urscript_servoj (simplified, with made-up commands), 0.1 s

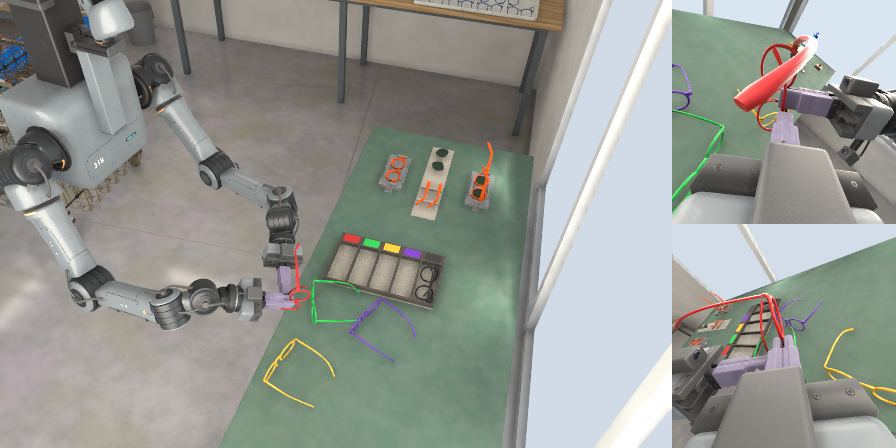R joints 26 12 2 86 -51 -28 44, 701 -163 156, 77 55 -32, 47 -83 -31, 4. L joints 38 -8 -14 64 -48 -24 31, 672 -129 145, 47 -83 -30, -77 -55 31, 0. Torso joints 371. Base. Camera 1146 -920 1262, -28 66 -69, 91 41 2
right: servoj([0.4610, 0.2042, 0.0329, 1.5022, -0.8858, -0.4829, 0.7731])
right: rq_move(245)
left: servoj([0.6611, -0.1355, -0.2461, 1.1199, -0.8464, -0.4267, 0.5421])
left: rq_move(255)
set_torso([0.371])
set_base([0.000, 0.000, 0.0000])

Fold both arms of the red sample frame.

right: rq_move(254)
left: servoj([0.6130, -0.1119, -0.2244, 1.2667, -0.9109, -0.4870, 0.6227])
set_base([0.000, 0.000, 0.0001])
